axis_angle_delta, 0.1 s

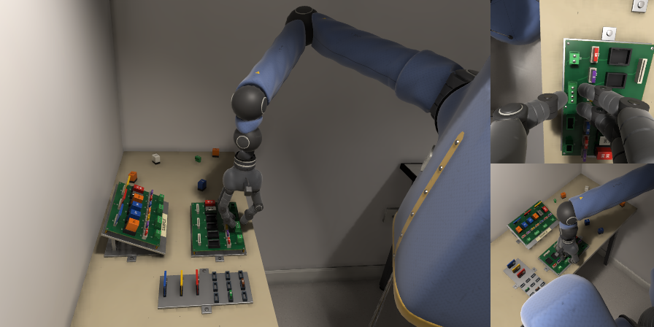R 585 -140 67, 3 2 -100, 90 44 3, 13, tips 0 -18 176, 15 18 178, -15 17 178. Base. Camera 312 745 748, 25 -84 -47, -94 -32 7

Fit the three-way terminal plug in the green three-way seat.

position: 0.8 -0.9 1.7; rotation: 0.01 0.01 1.00 7.0; gripper: 1.4; thumb: 0.0 0.0 0.0; index: 0.0 0.0 0.0; middle: 0.0 0.0 -0.1
base: 0.0 0.0 0.0
